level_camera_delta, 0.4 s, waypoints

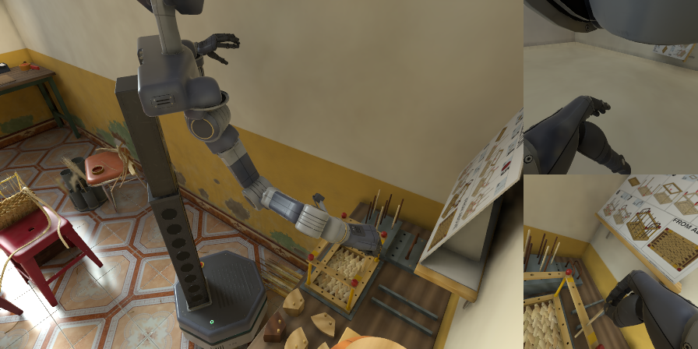R 266 713 547, 29 95 8, 96 -29 3, 0, tips 16 44 122, 16 60 126, 5 50 122, -10 40 66, -21 39 60. L -149 379 1331, 85 45 27, -52 73 44, 96, tips 15 12 123, 21 -106 124, 4 -106 125, -13 -107 122, -28 -104 102. Base. Camera 980, -3 62 79, 100 5 0

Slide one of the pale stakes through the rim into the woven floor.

R500552499501500500500t500504499i499498499m500500500r500500500l500500500 L500500499 B500500500
